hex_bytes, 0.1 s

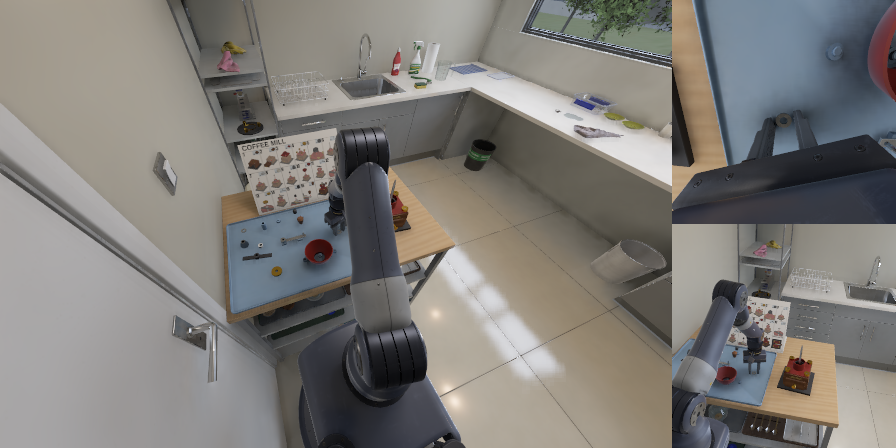R 13 731 582, 0 100 0, -77 0 -64, 29. Base. Camera 748, 0 76 64, 100 0 0

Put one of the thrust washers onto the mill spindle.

8068037FF800800800EAC800800800
